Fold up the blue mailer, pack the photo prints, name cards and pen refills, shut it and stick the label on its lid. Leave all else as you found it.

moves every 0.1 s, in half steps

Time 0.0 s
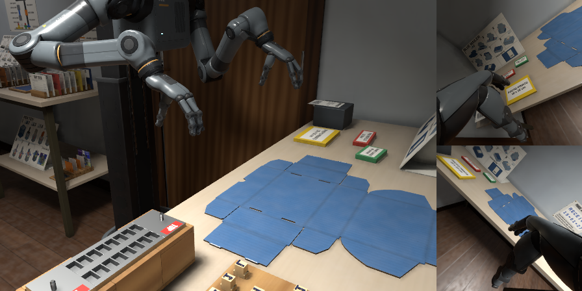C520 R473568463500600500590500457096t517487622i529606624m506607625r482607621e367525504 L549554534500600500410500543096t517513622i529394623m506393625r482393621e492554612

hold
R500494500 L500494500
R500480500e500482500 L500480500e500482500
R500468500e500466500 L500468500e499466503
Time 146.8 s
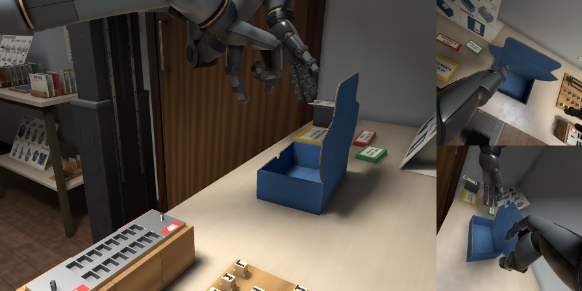C520 R517534403516598507591482538024t517519624i526573625m506544575r487540567e399500384 L534533445454561435427432488026t558397574i533362602m506347601r478356597e486530536

L493484488503460517500e486502471
L494488490501466513500e489502476
L496490493500474512500e491502480
L497492495500482507500i500501500e495500487
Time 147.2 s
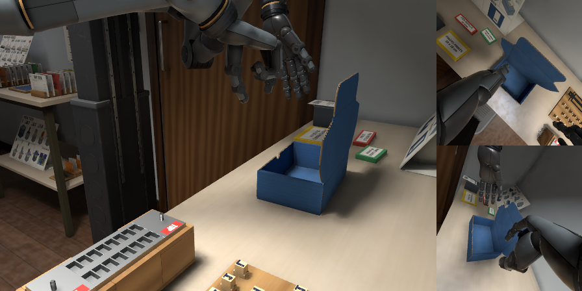C520 R517534403516598507591482538024t517519624i526573625m506544575r487540567e399500384 L533530443466557426441425470027t558397574i533360600m506347601r478356597e483530530

Le498498492
L500498500501498502500i500497496
hold
hold
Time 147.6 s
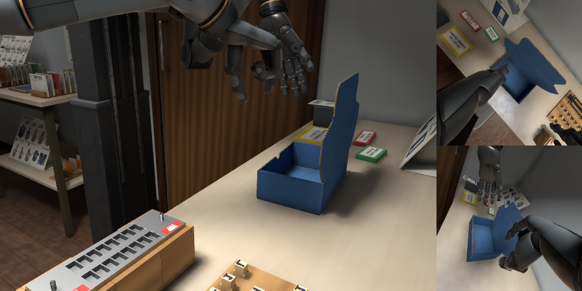C520 R517534403516598507591482538024t517519624i526573625m506544575r487540567e399500384 L533529442468557424443424467026t558397574i533361601m506347601r478356597e483530529

Ri500501500
Rt508504500i501507501m500500502
Rt534519497i503528498m500504521r500499510 L500500500
Rt550540483i505551486m500538548r500515539
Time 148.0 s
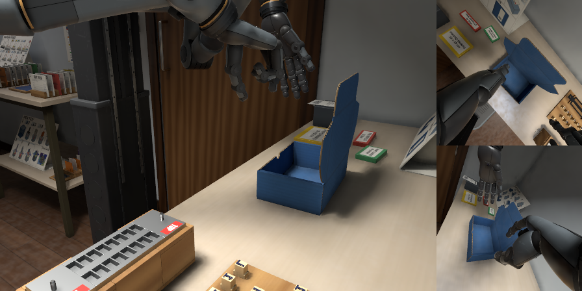C520 R517534403516598507591482538024t540529624i528593624m506545590r487539574e399500384 L533529442468557424443424467027t558397574i533360600m506347601r478356597e483530529

Rt543557466i506555475m500591535r496560551
Rt512563456i504537477m500597505r491600518
Rt489546467m500563481r492587488
Rt485524484i501507493m500521486
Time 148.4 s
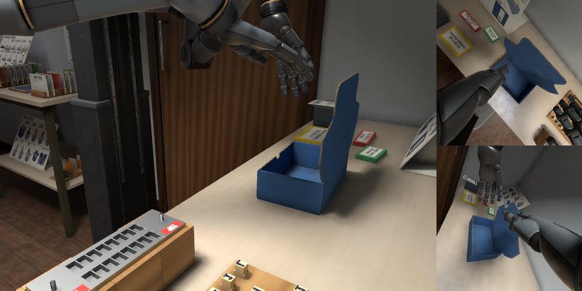C520 R517534403516598507591482538031t569594579i533639600m506643611r479632608e399500384 L533529442468557424443424467027t558397574i533360600m506347601r478356597e483530529

Rt493507496m500510491
Rt495504498m500506494
R498500501501502502500m500504496
R499502505505506504500t499501499
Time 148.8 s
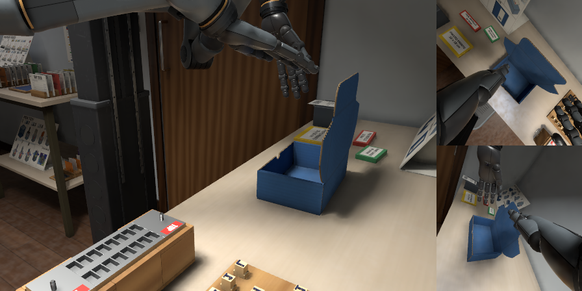C520 R517534403516598507591483538029t559603574i533643597m506652602r478644597e399500384 L533529442468557424443424467027t558397574i533360600m506347601r478356597e483530529

R500506512508510507500
R500510516513516511500t499500500e507524519
R501510522520524514500e510534529
R503512529523532517500e513540534 Li500501500
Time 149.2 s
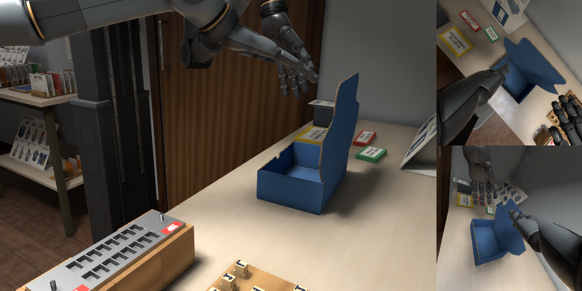C520 R517536407509598518597487521029t558603574i533643597m506653602r478644597e401505387 L533529442468557424443424467027t558397574i533360600m506347601r478356597e483530529

R503512533526538522500e516546539 Li500497496
R506512538530544524500e520550546
R509510539533552525500e522550554
R510506541536558526500e524550562
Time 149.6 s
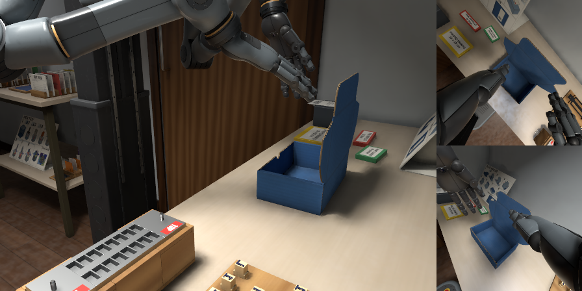C520 R518538416502592539599505485029t558603574i533643597m506653602r478644597e405515397 L533529442468557424443424467027t558397574i533360600m506347601r478356597e483530529

R512500541538562526500e527548567
R514496540538566526500e532544572 Li500501500
R516494537538568526500e534538575 Li500497496
R517490534538570526500e535534577
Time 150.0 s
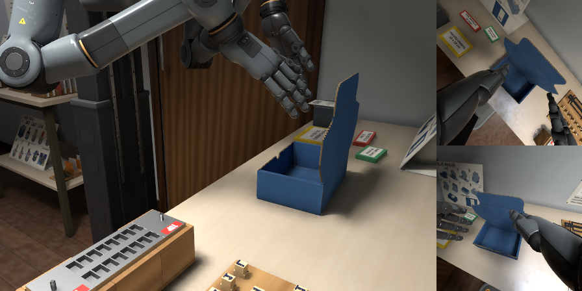C520 R521537425511577562577533445029t558603574i533643597m506653602r478644597e411525413 L533529442468557424443424467026t558397574i533361601m506347601r478356597e483530529

R515486530537572525500e537528576
R512484525535572524500e536522574
R509484520532568523500
R506482515530564520500 Li500501500
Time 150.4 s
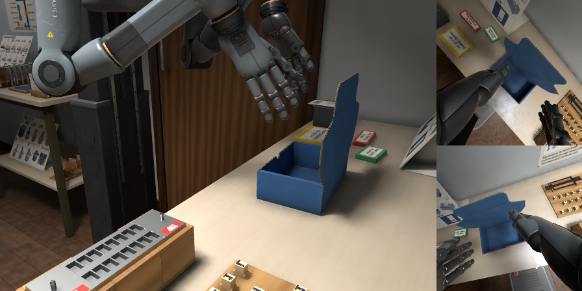C520 R524534430531565569539558428029t558603574i533643597m506653602r478644597e419529429 L533529442468557424443424467027t558397574i533360600m506347601r478356597e483530529

R504482511526558517500 Li500497496
R502484508522550515500
R501488506517542513500
R500490504512532509500
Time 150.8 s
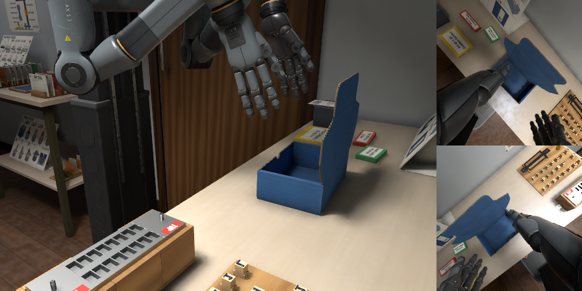C520 R525530432552558563500573432029t558603574i533643597m506653602r478644597e425530440 L533529442468557424443424467027t558397574i533360600m506347601r478356597e483530529

R499492503508522507500 Li500501500
R500496500506512503500
Li500497496
hold
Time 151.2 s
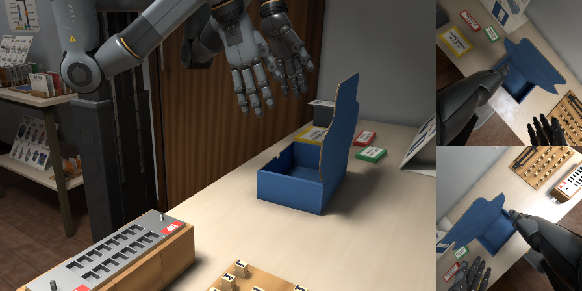C520 R525529432556557561493576435029t558603574i533643597m506653602r478644597e427530444 L533529442468557424443424467026t558397574i533362602m506347601r478356597e483530529

hold
B500500501
B500500507
B500500518
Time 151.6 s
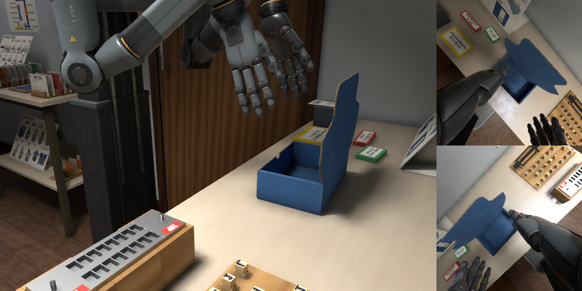C520 R526529432555557561494576435029t558603574i533643597m506653602r478644597e427530444 L533529443468557424444424467027t558397574i533361601m506347601r478356597e483530529

B500500530
L501500502 B500500541
R502500503 L502500503 B500500550
B500500558
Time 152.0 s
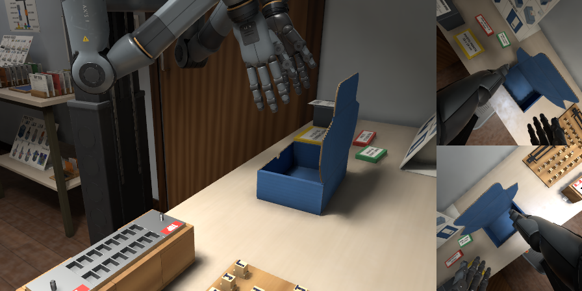C520 R533529444547557568503576435029t558603574i533643597m506653602r478644597e432530442 L539529456478557421448424460027t558397574i533360601m506347601r478356597e478530534

B500500565
B500500571
B500500576
B500500579
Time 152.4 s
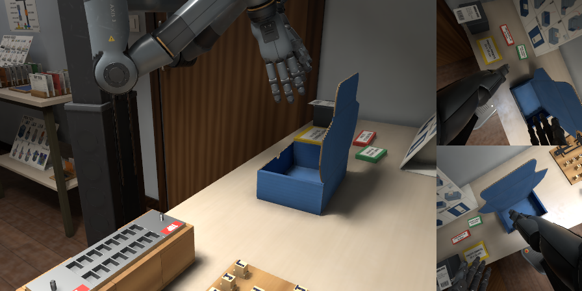C520 R541529464531557576517576437029t558603574i533643597m506653602r478644597e443530441 L545529477496557418458424450027t558397574i533360601m506347601r478356597e469530540

R499500503 L499500503 B500500580
B500500581
B500500580
B500500576
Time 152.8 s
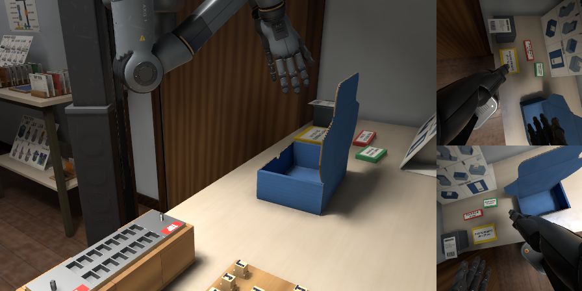C520 R545529489512557581531576443029t558603574i533643597m506653602r478644597e455530443 L545529502515557419471424441027t558397574i533360601m506347601r478356597e457530545

B500500571
B500500564
L501500497 B500500557
B500500548
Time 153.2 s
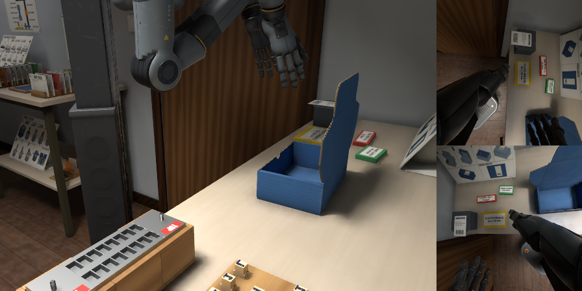C520 R544529508497557582541576449029t558603574i533643597m506653602r478644597e464530446 L542530520530557423483424437027t558397574i533360600m506347601r478356597e446530547

R501498497 B500500538
B500500527
R501500497 B500500516
L501500497 B500500506
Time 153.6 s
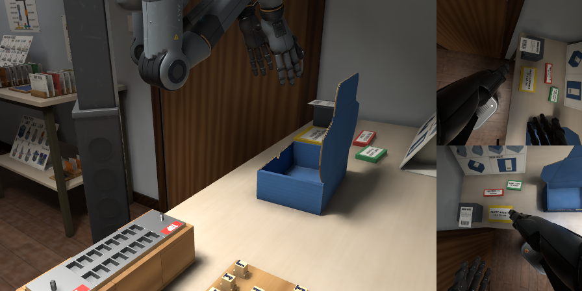C520 R543529514491557582545576452029t558603574i533643597m506653602r478644597e469530448 L539530527535557426487424436027t558397574i533360600m506347601r478356597e441530547

hold
hold
hold
hold
R533498504500526500500e530502492 L549498502500524500500i500501500e564500551
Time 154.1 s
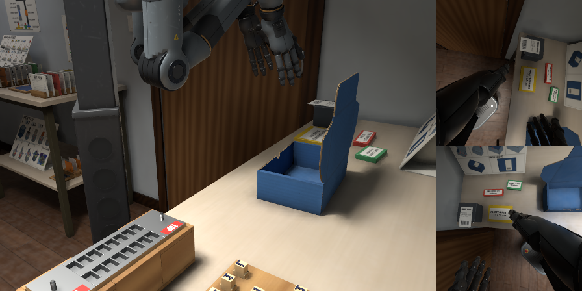C520 R543529514491557582545576453029t558603574i533643597m506653602r478644597e468530448 L539530527536557426487424436027t558397574i533360600m506347601r478356597e441530547

R566496506500550500500e563502485 L598496501500550500500i500497496e625490601
R586496508500560500500e580500486 L624494507500560500500e647466619
R589496511500562500500e581494497 L625494509500560500500e642444607
R584494509500562500500e568492526 L621490506500558500500e639430572
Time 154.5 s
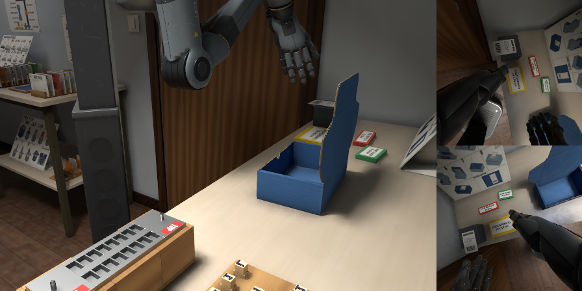C520 R557528515520557580525576440029t558603574i533643597m506653602r478644597e484530446 L558529526508557418466424444027t558397574i533360601m506347601r478356597e470524568

R577496509500560500500e550488550 L616490505499556498500
R572514509499556498500e538488550 L609504502499556498500i500501500
R568538509499550498500e531490530 L600526502499550498500i500497496
R545570506500532500500e509498504 L570562501501530497500
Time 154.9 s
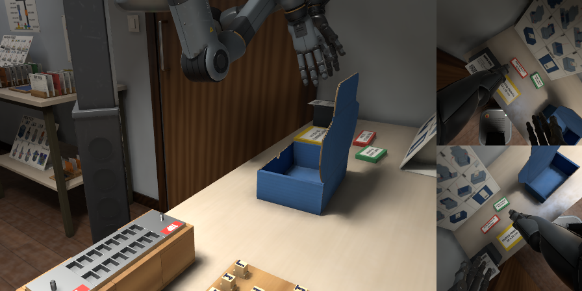C520 R577531517554557562495575434029t558603574i533643597m506653602r478644597e493527455 L583531527468556423445424467026t558397574i533362602m506347601r478356597e496506572

R519594501500514500500e486506483 L532592500501512497500e519480501
R499604498e474508476 L505606497e498502504
R493602500e475508477 L496606500i500501500e494508494
R496606500e479506480 L496612500i500497496e498506492
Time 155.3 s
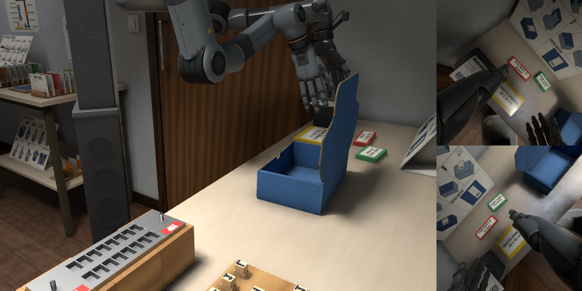C520 R580550518558557558491575435029t558603574i533643597m506653602r478644597e490528451 L587549526464556426442424470027t558397574i533360600m506347601r478356597e499504570

R500600500e487504485 L501606502e503500489
R499564498 L504568502
R499522498 L502526499r500501500
R497502499 L500504504i500501500r500501500
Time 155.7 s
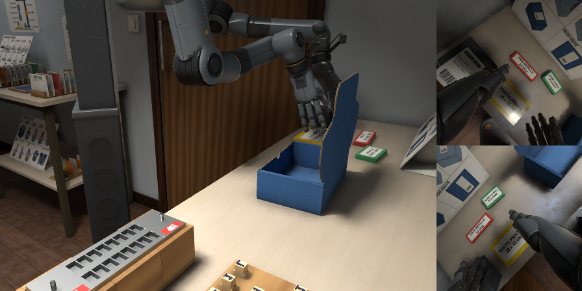C520 R580566517558557558491575435029t558603574i533643597m506653602r478644597e488529449 L587567526464556426442424470026t558397574i533360600m506349604r478357599e500504568

L499502505r500499498
R499500503 Li500497496m500498498
L501502506m500498497r500496496
R502500503 Lm500498497
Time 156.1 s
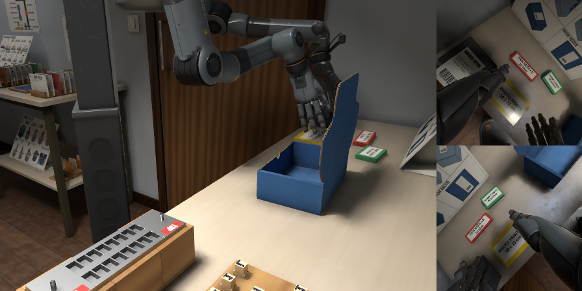C520 R580566517558557558491575435029t558603574i533643597m506653602r478644597e488529449 L587567525465557426442424470026t558397574i533362602m506347601r478358600e500504568

hold
Lm500498498r500497496
R499500503 Lm500499498r500497496
Lm500498497
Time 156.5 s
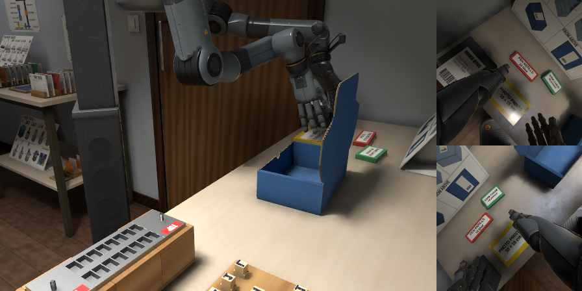C520 R580566518558557558491575435029t558603574i533643597m506653602r478644597e488529450 L587567525465557426442424470027t558397574i533360601m506347602r478358599e500504568

Lm500499499r500496495
R499514503 L495514503502498499500m500499499r500496495
R497540506498504501500e485500518 L483536494503496498500m500499499
R495554507e479500528 L475552489
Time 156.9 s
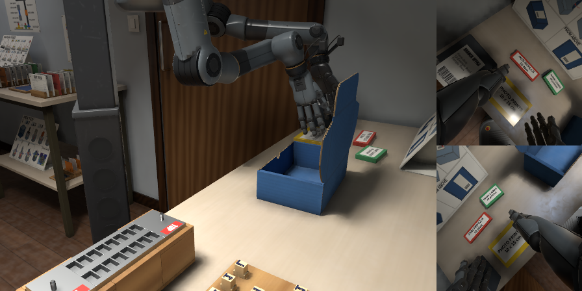C520 R579570518558558557490575435029t558603574i533643597m506653602r478644597e487529451 L585570525466558426442425468027t558397574i533360601m506347601r478354595e497506568

R497548506498502501500e484500525 L480548486500498500500m500501500r500499500
R503532505e495498519 L487534485500498500500m500501500r500502503
R507514508500502500500 L490516483m500501500
R509504511 L491504484
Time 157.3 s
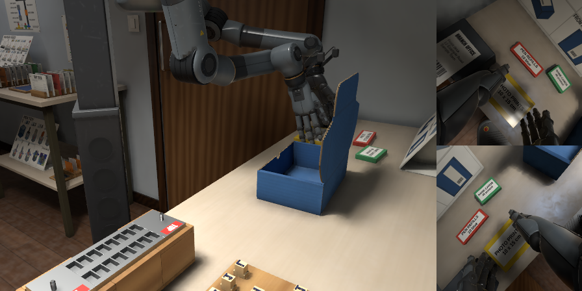C520 R580577520558558556489574434029t558603574i533643597m506654601r478644597e485528456 L582577522467558425442425468027t558397574i533360601m506347601r478354596e495509567

R511504515 L489502485m500501502r500501501
R511500515 L491498489m500501502
R508492509m500497503 L495492491m500501502
R506486506 L496488493m500503504r500503504
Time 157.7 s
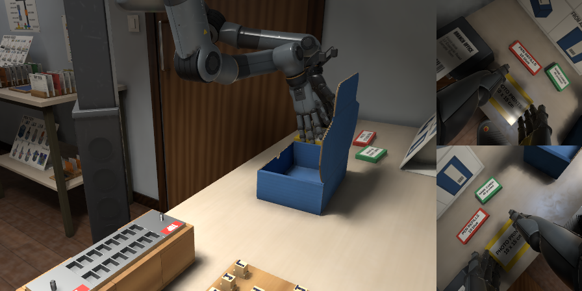C520 R581578521558560555488573433030t558603574i533643597m506656598r478647593e487528458 L580577520468559426441426467028t558397574i533360601m506344598r478353593e493511567

R503482505m500496504r500496505 L496484493m500504505r501504505e502496511
R500470504m500496505e503500494 L496472493e502494515
R501446506m500496504r501495506e510500490 L496450493m500505506e499494519
R504430507m500496505e515500489 L497436495m500505506r501505506
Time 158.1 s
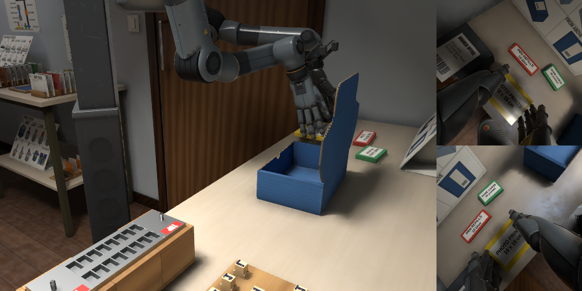C520 R581571521558560555488573433030t558603574i533643597m506655598r478647593e488528457 L581570520468559426441426466028t558397574i533360600m506344598r478353594e493510570

R502426508m500495505r501494507e518498492 L496430493m500506507r501506507
R504426507m500496505r501494507e521498492 L495428491m500506507r501507507
R504426507m500496505r501493508e521496497 L495428491m500507508r501507508
R502440508m500495505e514496501 L495444491m500507508r501507508
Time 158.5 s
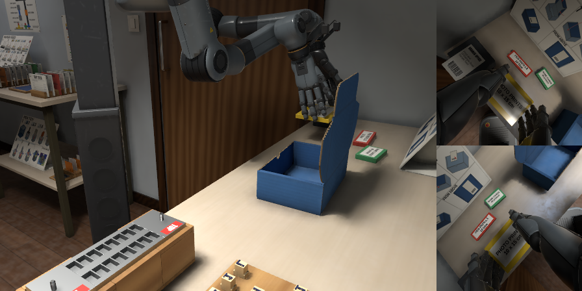C520 R581556521558560555488573433030t558603574i533643597m506655599r478647594e492527455 L581555521469560426441427466027t558397574i533360600m506345599r478354595e492509575

R502468508m500495506r501492509 L495472491m500507508
Rm500495506 Lm500507508r501507508
Rr501491509 Li500501500m500507508r501507508
Rm500494507r501491510 Li500497496
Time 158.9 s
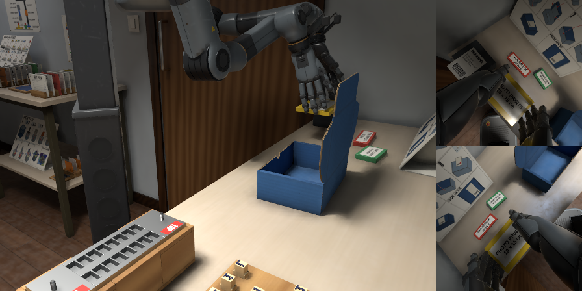C520 R581553521558560555487573433030t558603574i533643597m506655599r478646595e493527455 L581552521469560426441427466027t558397574i533361601m506346600r478355596e493508575

Rm500493508r501490510 L495498487m500507507r501508508 B499500497
Lr501507508 B497500484
R502494508m500493508r501490510 Lm500507507r501508508 B494500466
R503494505 L493500483m500508508 B491500449
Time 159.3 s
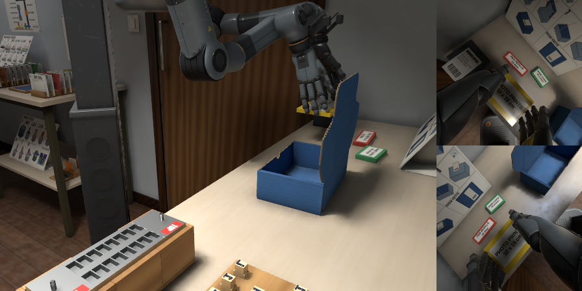C520 R581553517559561553486573433029t558603574i533643597m506653601r478645596e490527453 L581552518467560427440427467027t558397574i533360600m506346600r478355596e495508573

R504494502r501490510 L492498479i500501500r501508508 B488501438
R504494502 Li500497496m500508509r501508508 B487501432
R503494505m500493507 Lm500508509 B487501432
B488501437
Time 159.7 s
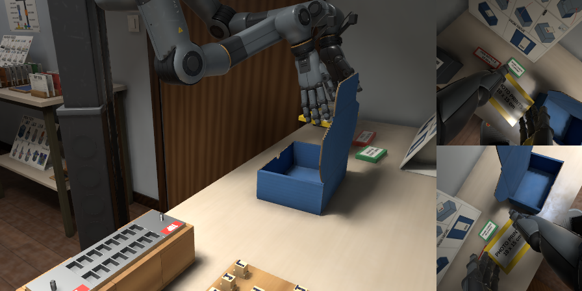C520 R577553486569561539472573437029t558603574i533643597m506653601r478645596e476527444 L577552486452561436434427480027t558397574i533361601m506346601r478355596e505508560

Rr501490511 B489501447
L491502492496502505500m500509509r501508508 B492500462
R509496511 Li500501500 B496500478
R510496513r501490510 L492500493i500497496
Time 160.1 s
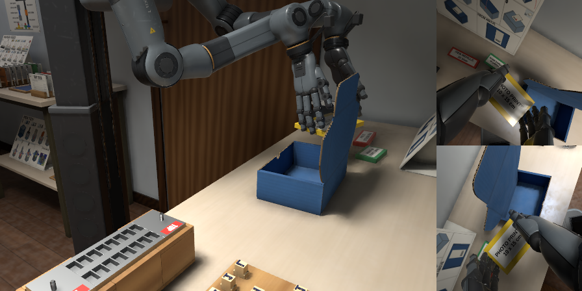C520 R572553468573561530464573441029t558603574i533643597m506653601r478645597e466527439 L572552469445561443432428488026t558397574i533361601m506347601r478356597e509508551

R511496515 L493500495r501508509
Rr501491509
Rr501491509
Li500501500r501508508
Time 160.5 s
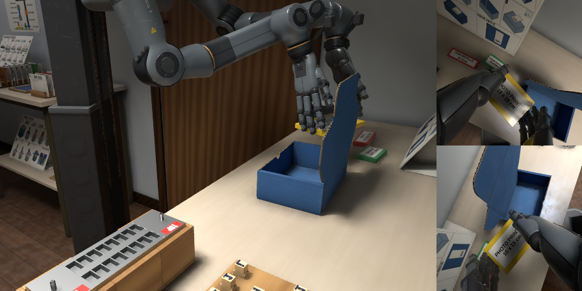C520 R572553469573561530464572441029t558603574i533643597m506653602r478644597e467527439 L573552470445561443432428488027t558397574i533360600m506347601r478356597e509508551

Lr501507507
Rr501490509 Li500497496
Lr501508508
hold
